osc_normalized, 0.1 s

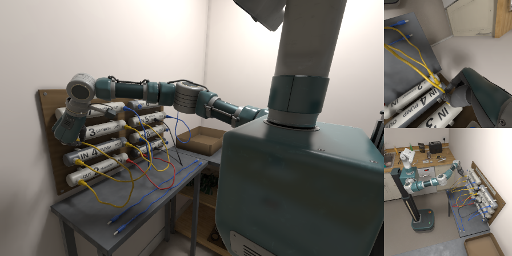R 680 89 273, 64 -41 -64, -12 78 -62, 0, tips 16 38 125, 17 51 125, 6 45 63, -10 43 56, -22 42 51. Base. Camera 6 312 505, 58 -77 -27, -79 -61 5

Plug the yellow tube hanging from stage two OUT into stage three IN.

[-0.014, -0.003, 0.003, 0.000, 0.000, 0.000, 0.99, -0.013, -0.088, 0.038, -0.019, 0.094, 0.044, 0.000, -0.007, 0.025, 0.006, -0.013, 0.012, 0.002, -0.008, 0.011, 0.000, 0.000, 0.000]
